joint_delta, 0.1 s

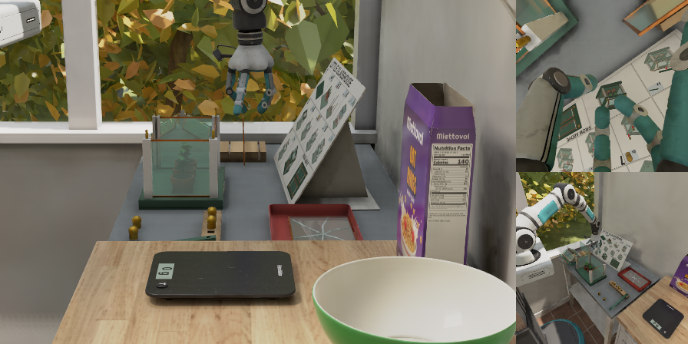R joints -26 58 77 -2 43 22, 643 281 170, 5 0 -100, 99 10 5, 28, tips 0 -22 147, 109 -35 133, 13 18 146, -13 18 147, -113 -37 129. Torso joints 912. Base. Camera 809 -1714 594, -7 96 -28, 100 8 1

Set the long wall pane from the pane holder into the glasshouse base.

R458523453510532530499i504499496m500500500r500500500l500501501
